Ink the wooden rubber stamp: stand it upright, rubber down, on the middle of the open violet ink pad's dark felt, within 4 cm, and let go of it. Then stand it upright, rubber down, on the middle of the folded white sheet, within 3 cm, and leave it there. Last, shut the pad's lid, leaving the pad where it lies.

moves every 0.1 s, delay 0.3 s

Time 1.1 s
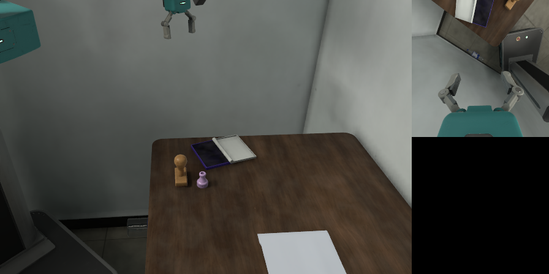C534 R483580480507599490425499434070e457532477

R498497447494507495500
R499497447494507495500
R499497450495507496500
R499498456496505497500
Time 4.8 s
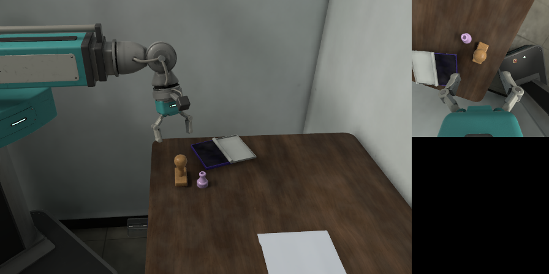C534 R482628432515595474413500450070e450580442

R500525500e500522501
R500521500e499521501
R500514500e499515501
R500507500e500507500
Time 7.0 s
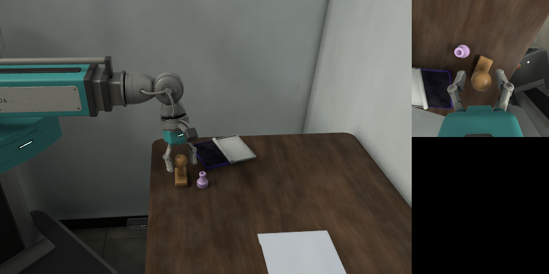C534 R487643426515595473413500450048e454596437

hold
hold
R500500500500500500490
hold
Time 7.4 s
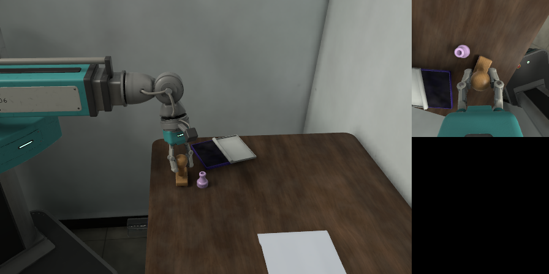C534 R487643426515595473413500450029e454596437

hold
hold
R500498500
R500491500e500491500
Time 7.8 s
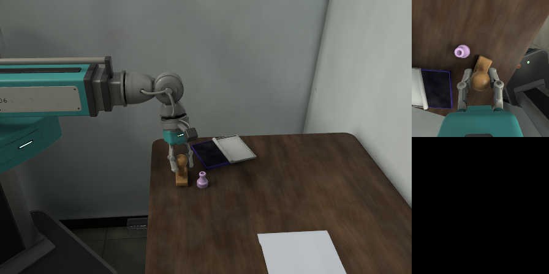C534 R487643426515595473413500450029e454596437

R499482500e500483500
R499477500e499478501
R500476500e500477500
R500481500e501481500
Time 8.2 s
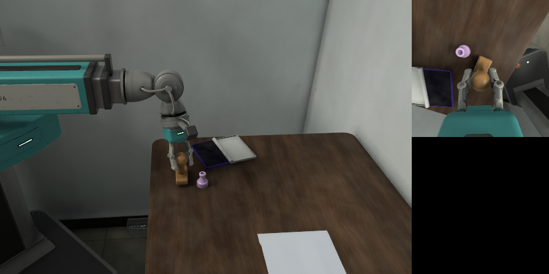C534 R487640426515595473413500450029e454595437

R500489500e500490500
hold
hold
R506501509500496500500
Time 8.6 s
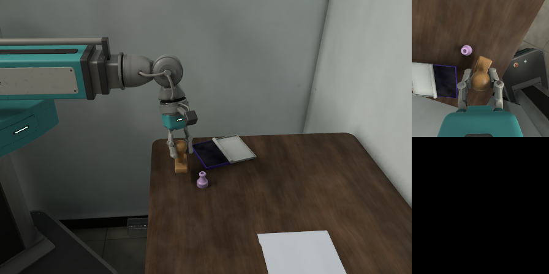C534 R486631426515595473413500450029e454586437

R513500518500492500500
R519500527500489500500
R522499531500487500500
R523499534500486500500
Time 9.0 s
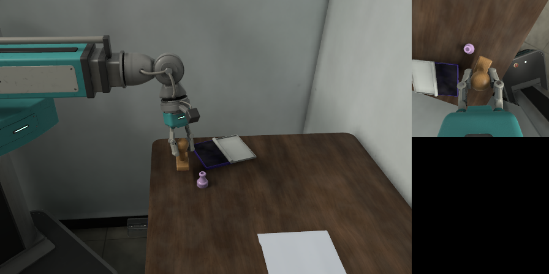C534 R488631428516595474415500447029e455585438

R523500534501486500500
R521500531501487500500
R518500526500488500500
R513500519500491500500
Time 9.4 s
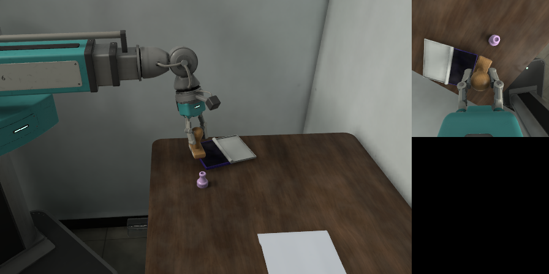C534 R498631442521595477427499432029e462585448

R509500513501495500500
R504500506501498500500
R501500502500499500500
hold
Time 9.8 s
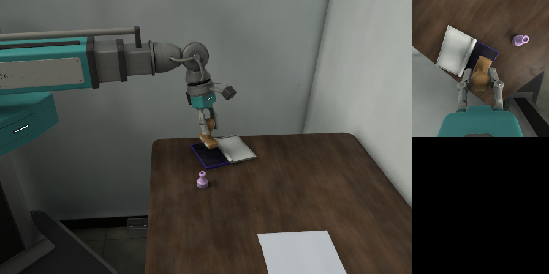C534 R505631452524595480438499421029e468585456

hold
hold
R500505499e499506499
R500513499e499514499
R500520500e499520500
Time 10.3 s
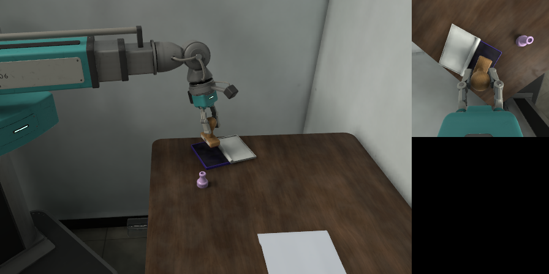C534 R505631453524595481440499420029e469585457

R500521500e499521500
R500517500e499517500
R500508500e499509500
hold
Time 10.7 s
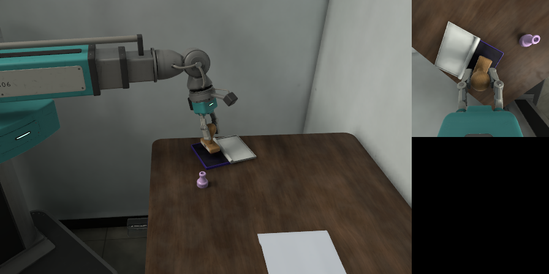C534 R505637453524595481440499420029e469590457

hold
hold
R500501500500500500539
hold
